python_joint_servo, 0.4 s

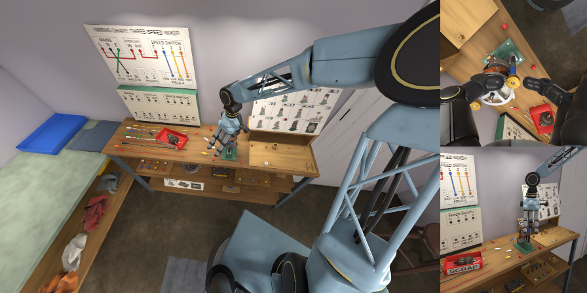R joints -16 29 43 109 -26 51 -93, 462 458 187, 0 -1 -100, -96 27 0, 30, tips 0 -28 157, 30 124 158, 0 25 160, -30 119 162. Torso joints 530. Camera 14 242 806, 50 31 -81, 53 -85 0
arm.servo_j([-0.280, 0.505, 0.743, 1.910, -0.446, 0.895, -1.624])
arm.gripper.move(0.030)
arm.move_thumb(0.000, -0.028, 0.157)
arm.move_index(0.030, 0.124, 0.158)
arm.move_middle(0.000, 0.025, 0.160)
arm.move_ring(-0.030, 0.119, 0.162)
torso.move(0.530)

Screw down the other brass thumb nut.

arm.servo_j([-0.271, 0.509, 0.754, 1.908, -0.452, 0.899, -1.669])
arm.gripper.move(0.031)
arm.move_thumb(0.000, -0.028, 0.158)
arm.move_index(0.030, 0.125, 0.156)
arm.move_ring(-0.030, 0.124, 0.158)
